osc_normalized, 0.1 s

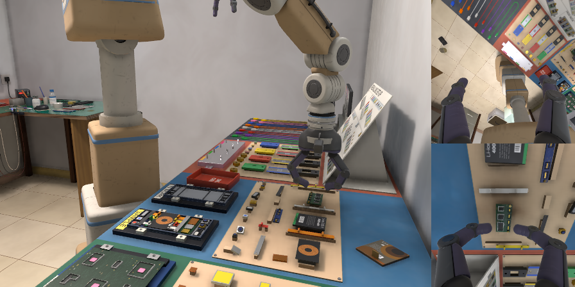R 361 -465 836, 1 1 -100, -69 72 0, 35, tips 0 -27 130, 0 25 130. L 397 99 1287, 0 0 -100, 0 -100 0, 126, tips 0 75 146, 0 -74 147. Base. Camera -168 -1044 1145, 41 88 -26, 91 -42 0

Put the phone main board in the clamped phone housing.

[-0.002, -0.001, -0.046, -0.005, 0.004, 0.001, 0.43, 0.000, 0.000, 0.000, 0.000, 0.000, 0.000, 0.000, 0.000, 0.000, 0.000, 0.000, 0.000, -1.00, 0.000, 0.000, 0.000, 0.000, 0.000, 0.000, 0.000, 0.000, 0.000]
